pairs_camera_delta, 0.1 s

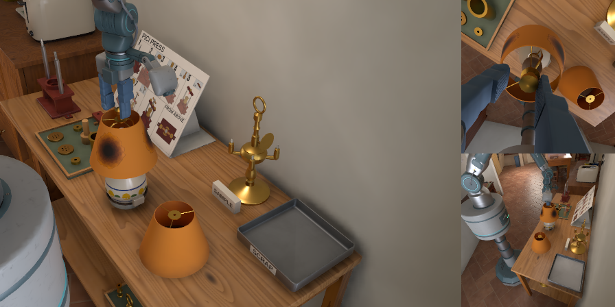R -273 -106 1201, -7 80 59, 85 36 -39, 42. Base. Camera 948, 7 -80 -59

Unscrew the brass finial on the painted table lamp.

position x=+0 y=+1 z=-1 rotation rx=-0.5 ry=+4.9 rz=+3.6 | base forward=+0 left=+0 turn_left=+0.0
